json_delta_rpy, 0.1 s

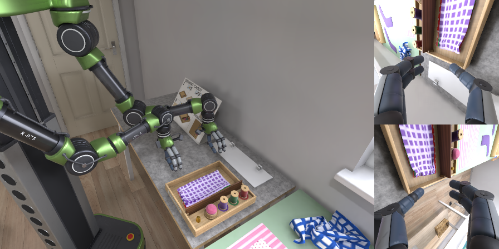R 468 148 155, 48 -47 -74, 52 -52 67, 50, tips 0 -34 145, 12 33 146, -12 33 146. L 635 314 154, 48 -47 -74, -53 52 -67, 50, tips 0 35 146, 12 -33 147, -12 -33 147. Base. Camera 693 -500 837, -21 80 -56, 97 26 0

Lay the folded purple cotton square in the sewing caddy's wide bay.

{"right": {"position": {"x": -1.1, "y": -0.1, "z": 1.5}, "rotation": {"roll": -0.1, "pitch": -0.2, "yaw": 0.1}}, "left": {"position": {"x": -0.1, "y": -0.1, "z": 2.4}, "rotation": {"roll": -0.1, "pitch": -0.3, "yaw": -0.4}}}
